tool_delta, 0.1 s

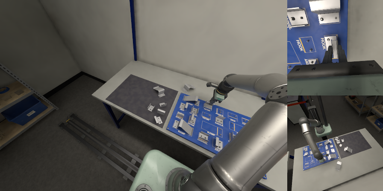R 517 598 428, 0 100 0, 48 0 88, 15. Base. Camera 660, 0 77 64, 100 0 0

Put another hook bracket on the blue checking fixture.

R500500506500500500492 B500500500
